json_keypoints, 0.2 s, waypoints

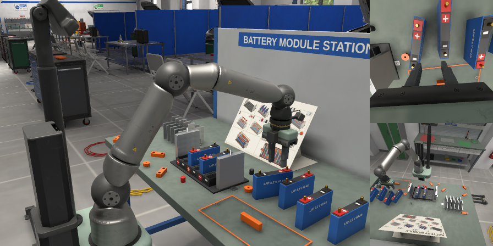R 567 -167 160, 0 0 -100, 4 -100 0, 42. Base. Camera -232 -885 634, 49 81 -31, 85 -52 -2
{"arm": {"points": [566.9, -167.2, 280.1, 565.6, -136.0, 160.2, 567.9, -197.6, 160.0]}, "base": [0.0, 0.0, 0.000]}

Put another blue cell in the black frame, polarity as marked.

{"arm": {"points": [574.7, -217.5, 275.1, 573.6, -186.7, 155.1, 575.8, -248.3, 155.1]}}
